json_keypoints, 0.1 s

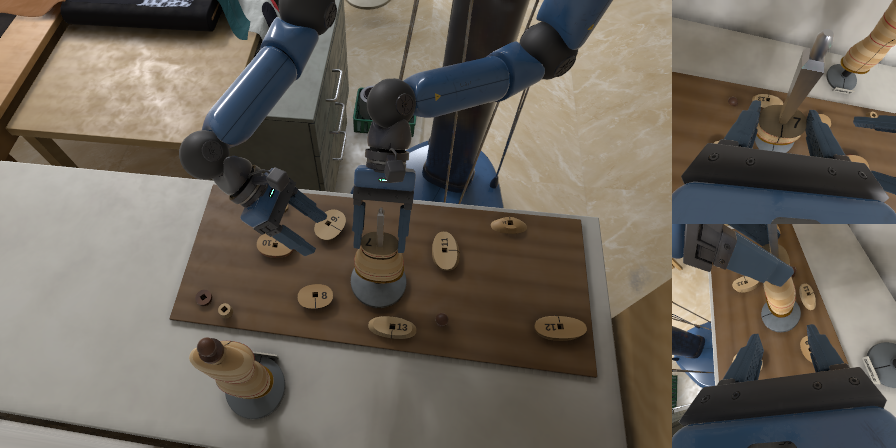R 596 -52 163, -11 71 -69, 96 25 11, 61. L 566 66 184, 68 27 -68, 37 -93 0, 62. Base. Camera 883 218 891, -39 -29 -88, -50 86 -6
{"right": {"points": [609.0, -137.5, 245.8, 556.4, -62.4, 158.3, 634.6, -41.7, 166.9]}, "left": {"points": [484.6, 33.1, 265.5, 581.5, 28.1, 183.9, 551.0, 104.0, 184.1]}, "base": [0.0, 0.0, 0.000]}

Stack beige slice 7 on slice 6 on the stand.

{"right": {"points": [609.1, -137.9, 245.6, 556.5, -62.7, 158.2, 634.8, -42.0, 166.8]}, "left": {"points": [485.1, 32.3, 259.3, 585.1, 19.3, 177.6, 548.4, 110.9, 177.7]}}
